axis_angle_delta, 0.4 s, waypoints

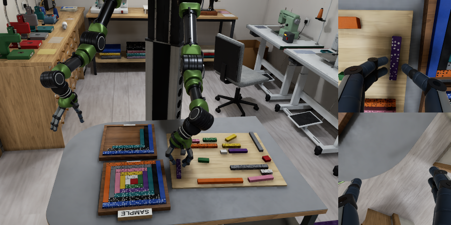R 685 -98 97, 20 2 -98, 96 -22 19, 126, tips 0 -75 146, 12 74 147, -12 74 147. L 626 454 53, -1 0 -100, 44 -90 0, 25, tips 0 21 145, 12 -21 147, -12 -20 146. Base. Camera 1437 773 828, -77 -36 -52, -45 89 4

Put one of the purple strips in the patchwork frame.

right position: 0.0 0.0 0.0
left position: 0.0 0.0 -2.6; rotation: -0.16 -0.51 0.85 0.8; gripper: 2.5; thumb: 0.0 -0.1 0.0; index: 0.0 0.0 0.0; middle: 0.0 0.0 0.0
base: 0.0 0.0 0.0
